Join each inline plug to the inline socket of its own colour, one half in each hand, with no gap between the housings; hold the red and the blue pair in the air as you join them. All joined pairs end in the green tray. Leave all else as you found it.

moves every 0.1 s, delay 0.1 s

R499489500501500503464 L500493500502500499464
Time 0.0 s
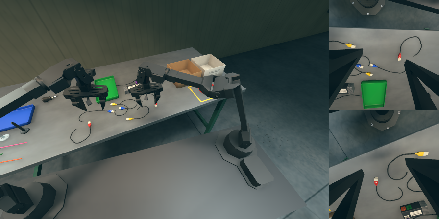C549 R479628367502600499404502472066 L424610342499600498404498473066

R491492506501505505500 L498499507502497498500
R479496514501513508500 L494509516501493496500
R465502523500527513500 L489520530500483492500
R457507530498542518500 L482530542498471487500
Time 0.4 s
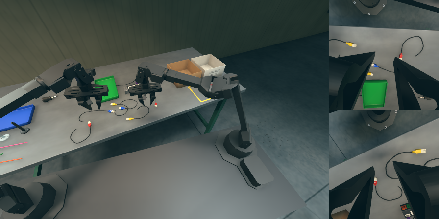C549 R474630369498600499401498484030 L423613345502600498405501468030

R453508533495554522500 L479534549496461482500
R452508533492560524500 L479534552494455479500
R453509531488562525500 L480533553492452477500
R455512529483563525500 L482530554489451476500
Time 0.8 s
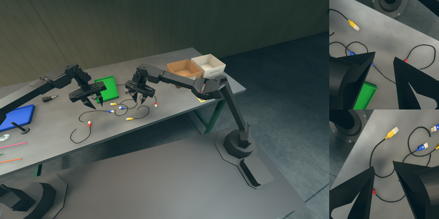C549 R460636379476597500415479547030 L417625361523597498431515429030

R454511528479562526500 L482531555486452476500
R451510529475560527500 L482532555484454476500
R451511528474554526500 L484532553485460479500
R450512527475547525500 L487532548487468482500
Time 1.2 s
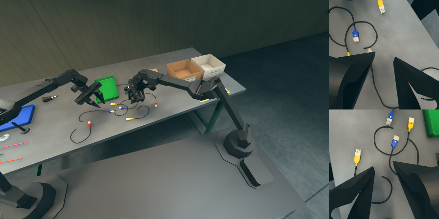C549 R446644387452588501472484594030 L410638376547588498479509403030

R457512523480535520500 L492529537491478487500
R468513517487522514500 L497523526496486492500
R479507511494511509500 L501513516
R488498507 L502503511
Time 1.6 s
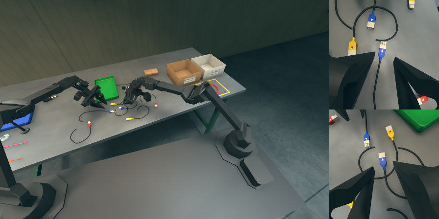C549 R435653391441581502503500600030 L408649385556583499498500400030

hold
hold
R495485503 L501493504502499499500
R492490500501501503500 L504499502501500499500
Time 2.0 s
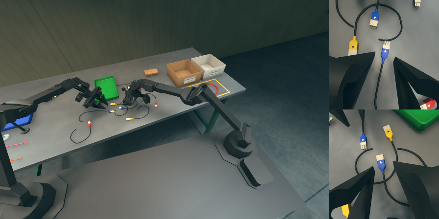C549 R434654392440580502504501600030 L408651385556583500499500400030

R489496497502501503500 L506507499
R487502495502501502500 L508514498
R485505492 L509518497501499500500
R486506492 L509518498
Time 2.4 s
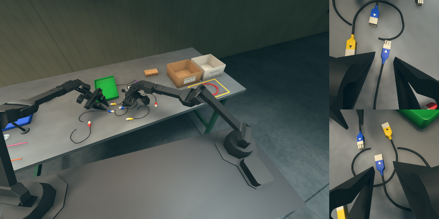C549 R433659391441581503506500600030 L409655385556583500500500400030

R487505494 L508515499
R490499497 L506509500
hold
hold
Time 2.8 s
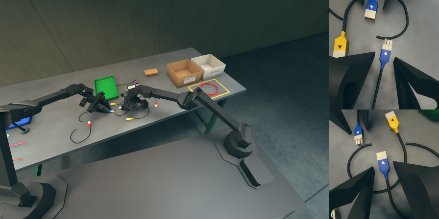C549 R431664390441581503505500600030 L410660385556583501501500400030

hold
R495489500501501503500
R495493499501501502470 L504496500501501499470
R496494499
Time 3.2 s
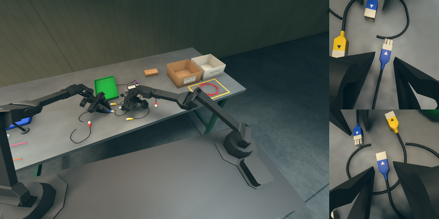C549 R431664390441580504506500600029 L410661384556583500501500400013

hold
R497494499
R497489499 L503493501
R497466500501501503500 L502475503503501499500
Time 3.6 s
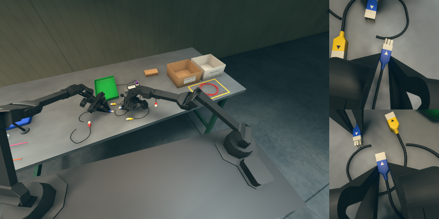C549 R430664390441580504506500600014 L410661384556583500501500400013

R498440501502501505500 L501453505505500499500
R503418500503499506500 L501431506506499499500
R507398499503496507500 L502411506508497499500
R514390497503494506500 L507405501507495499500
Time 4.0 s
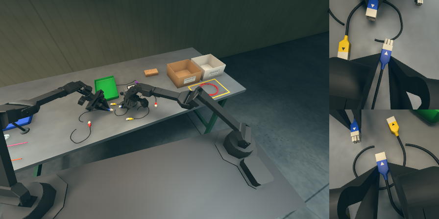C549 R432654388441581503505500600014 L410650384556583500502499400013

R522396495502492505500 L515407494505492499500
R532404494502489505500 L528416483503490499500
R543413490502487505500 L541427473502489498500
R556434486501487504500 L553441464502489498500
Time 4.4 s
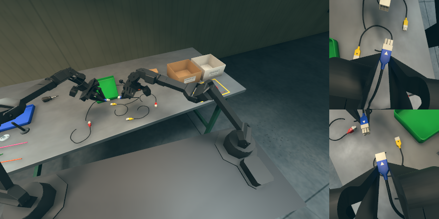C549 R441631385441581496493500600014 L416628380556583506514498401013

R565451481501487504500 L560456459502488498500
R571463477500488504500 L563465458501489498500
R571468475500490504500 L564469460501489498500
R566470473500492504500 L561470467502491497500
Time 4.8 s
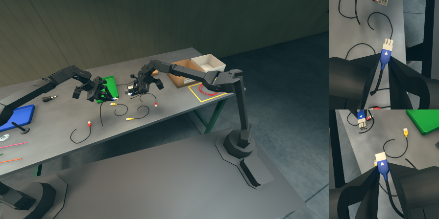C549 R462623379443581487478501598014 L435619368555583512528495404013

R555472471501494504500 L556471477504493497500
R532476472501496504500 L547479488503496498500
R509480476 L536485498
R496483482 L524490504502499498500
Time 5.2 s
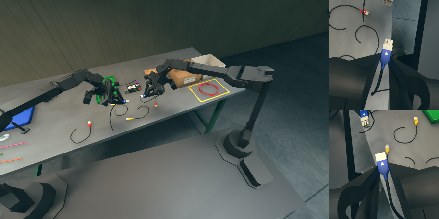C549 R475620372443580484474501596014 L451616362555582515533494406013

hold
hold
hold
hold
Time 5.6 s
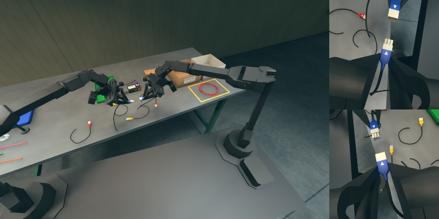C549 R473620369443580483472501596014 L454617363555582514533494406013

hold
hold
hold
hold
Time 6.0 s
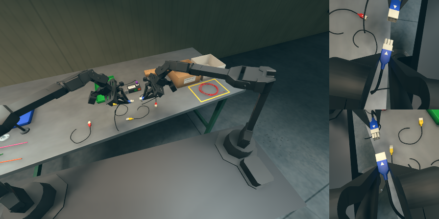C549 R473620369443580483472501596014 L454617363555582514533494406013

hold
hold
hold
hold
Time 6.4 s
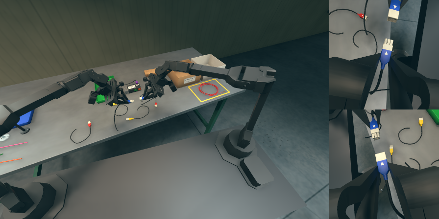C549 R473620369443580483472501596014 L454617363555582514533494406013

hold
hold
hold
R495486499 L506489503
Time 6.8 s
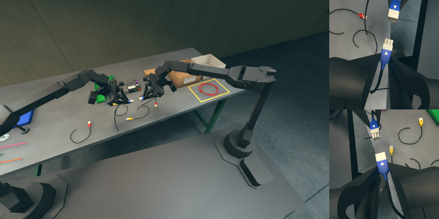C549 R474620369443580483472501596014 L454617363555582514533494406013

R492488498502501503500 L508489503
R489489497 L510488503
R488489496502501503500 L511488503503499498500
R488490497 L511487503
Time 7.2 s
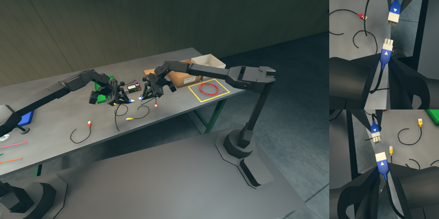C549 R472620368443580484473501596014 L455617363555582514534494406013

R490489498 L510488502502500498500
L508487502502500498500
hold
hold
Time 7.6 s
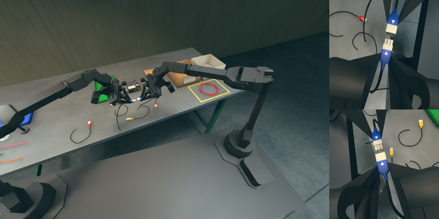C549 R471620368443580484474500596014 L456617364555582515534494406013

hold
L506488501
L508488501502499498500
L509487502
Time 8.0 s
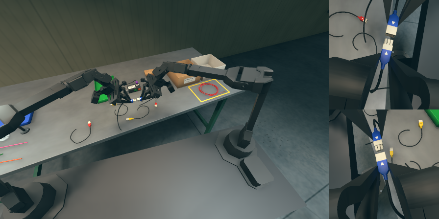C549 R471620368443580484474500596014 L457617364555582515535493406013

L510487501
R494488499 L509487502503499498500
L508487501
R493488496 L509486500
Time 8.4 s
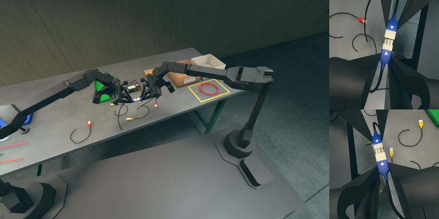C549 R471620368443581484474500597014 L458617364554582515536493407013

R492487493501499504500 L512485498
L512485498503501497500
L512485497
hold
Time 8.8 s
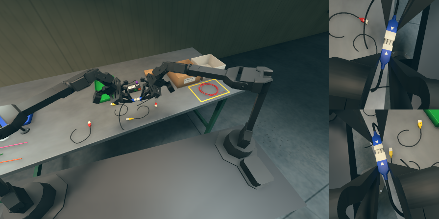C549 R470620368443581485474500597014 L458617364554583516537494407013

hold
hold
hold
hold
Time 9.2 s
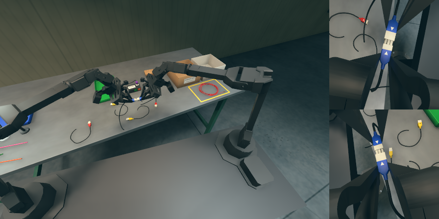C549 R470620368443581485474500597014 L458617364554583516537494407013

hold
hold
hold
hold
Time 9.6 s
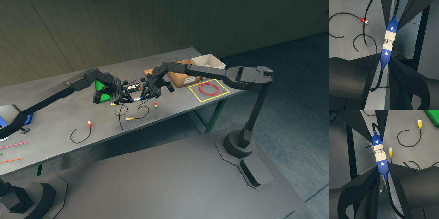C549 R470620368443581485474500597014 L458617364554583516537494407013

hold
hold
hold
hold
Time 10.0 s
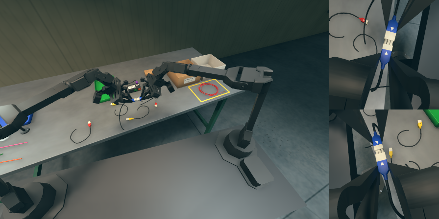C549 R470620368443580485474500597014 L458617364554583516537494407013

hold
hold
hold
R490487487500498504500 L515484497503503495500
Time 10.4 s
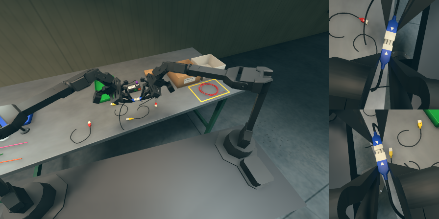C549 R470620368443580485474500597014 L458617364554583516537494407013

R487486483499497505500 L519483496503504494500
R485485477499496505500 L526481492503505493500
R482484471498495506500 L532479488503506492500
R479482466498494507500 L537478485503506492500
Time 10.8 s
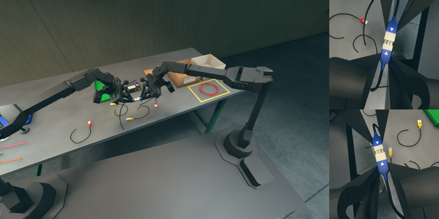C549 R470620368443581485475500597014 L459617365555582515536493407013

R478482463 L539477482503506492500
R477481461498493507500 L540476481503506491500
R477482460498493507500 L539477480
R477482460 L539477479
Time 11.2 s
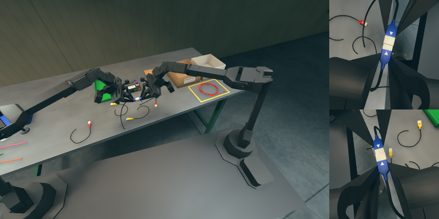C549 R470620368442580485475500597014 L460616365555582515535493407013

R478482461 L537477480503506492500
R482484471499495506500 L529480485503505494500
R488486482500497504500 L519484492502503496500
R494488493501498503500 L510487497502502498500
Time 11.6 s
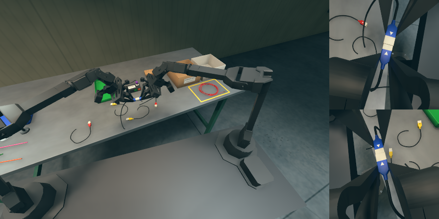C549 R470620368442580485475500597014 L460616365555582515535493407013

R499490501502500502500 L502489501502500499500
R498489500 L503489500
R496489497501499503500 L506488499503501498500
L506487498
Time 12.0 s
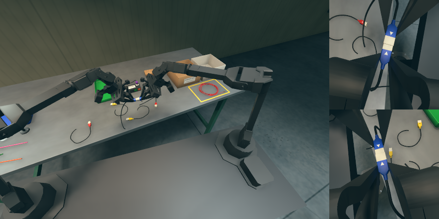C549 R470620368443581485474500597014 L460617365555582515535493407013

hold
hold
R496488496501499503516
hold
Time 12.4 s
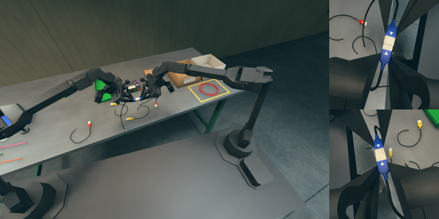C549 R470620368443581485474500597015 L460617365555582515535493407013

hold
hold
R500479500501500503500
R505461504502501504500
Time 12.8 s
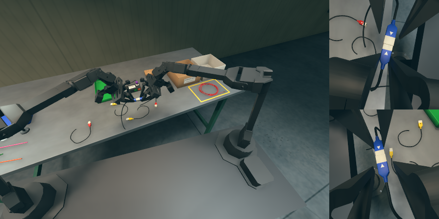C549 R470620368443581485474500597030 L460616365555582515535493406013

R515443506503502505500 L497488507502499498500
R526427506504503505500 L485488519502496498500
R530444502503504504500 L470487534502491498500
R526485495502504503500 L455485549502483498500
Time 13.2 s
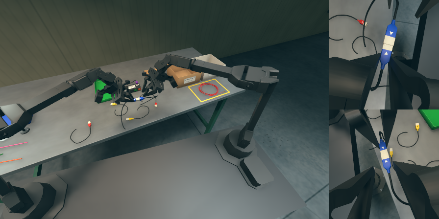C549 R476608369442581486476499597030 L458617368555582515537493407013

R513529490501504501500 L447484558502477497500
R497560490500504499500 L445484561502472496500
R478564493500505499500 L445484561503470495500
R460559500500505500500 L446483561503468494500
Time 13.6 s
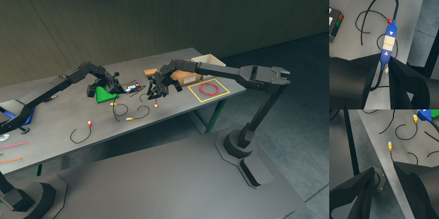C549 R478622367443582489481499598030 L441616385550582529561490421013

R449551507500506500500 L445483561503467493500
R442543512501506501500 L443483561504467492500
R441536514501505502500 L442483560504468491500
R446533512502504502500 L442482560505470491500
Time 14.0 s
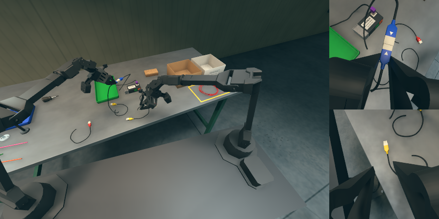C549 R462641370445583492487501599030 L423615403542579545584485448013

R456529510501503502500 L445482558505474491500
R468523506501502503500 L450482553506479492500
R479513503 L458482545505486494500
R486502501 L467482535505492496500
